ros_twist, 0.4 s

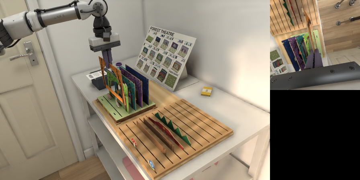R 676 236 266, 0 -4 -100, -100 -1 0, 2. Base. Camera 408 -507 591, 39 77 -50, 86 -50 -9

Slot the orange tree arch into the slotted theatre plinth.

twist: {linear: {x: 0.001, y: 0.124, z: -0.164}, angular: {x: -0.02, y: 0.00, z: 0.00}}
gripper: {position: 0.000}
cmd_vel: {linear: {x: 0.000, y: 0.000}, angular: {z: 0.000}}
